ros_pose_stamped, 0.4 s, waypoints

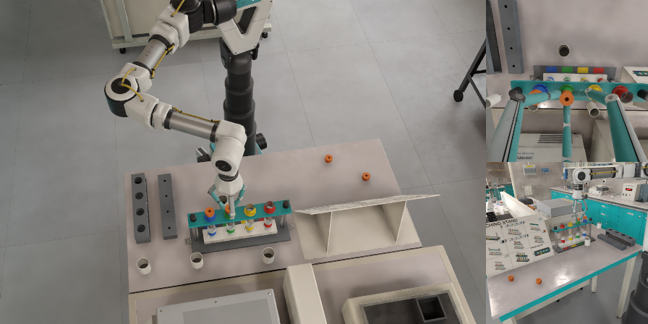R 590 -320 200, 3 0 -100, 71 71 2, 24, tips 0 -20 199, 17 9 199, -14 8 199. Base. Camera 1296 -630 1624, -50 25 -83, 44 90 1
pose: {position: {x: 0.5899, y: -0.3203, z: 0.2003}, orientation: {x: 0.383, y: 0.923, z: 0.004, w: 0.016}}
gripper: {position: 0.0243}
thumb: {thumb_x: 0.0000, thumb_y: -0.0203, thumb_z: 0.1989}
index: {index_x: 0.0170, index_y: 0.0085, index_z: 0.1989}
middle: {middle_x: -0.0143, middle_y: 0.0080, middle_z: 0.1994}
base: {forward: 0.0000, left: 0.0000, turn_left: 0.000}

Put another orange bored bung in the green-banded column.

pose: {position: {x: 0.5888, y: -0.3200, z: 0.1979}, orientation: {x: 0.383, y: 0.924, z: 0.001, w: 0.006}}
gripper: {position: 0.0156}
thumb: {thumb_x: 0.0000, thumb_y: -0.0198, thumb_z: 0.1977}
index: {index_x: 0.0164, index_y: 0.0089, index_z: 0.1997}
middle: {middle_x: -0.0143, middle_y: 0.0078, middle_z: 0.2001}
base: {forward: 0.0001, left: 0.0000, turn_left: 0.000}
